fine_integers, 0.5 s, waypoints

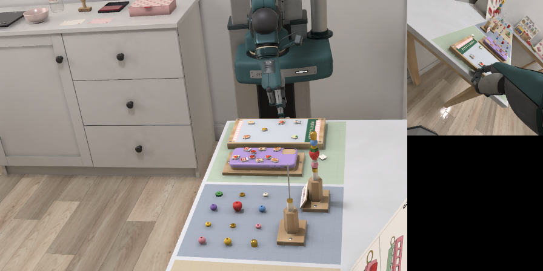R 417 35 17, -10 9 -99, 99 -8 -11, 0, tips 32 79 94, 29 110 121, 6 40 64. Camera 1908 85 733, -87 -16 -46, -11 99 -12
41742,3496,1709,-22184,-20324,200,0,3235,7851,9445,2856,10968,12141,579,4029,6387

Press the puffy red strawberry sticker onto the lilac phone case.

41872,4589,1689,-22080,-20335,83,0,3225,7845,9442,2870,11024,12057,562,3958,6398
